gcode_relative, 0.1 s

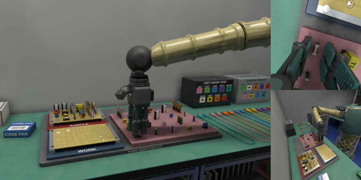R 712 -160 62, -1 0 -100, 97 -24 -1, 27. Camera 144 251 359, 80 -56 -23, -57 -82 3

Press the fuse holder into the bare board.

G91 G1 X0.0 Y0.3 Z-4.1 A0.0 B0.0 C0.0 S27.5
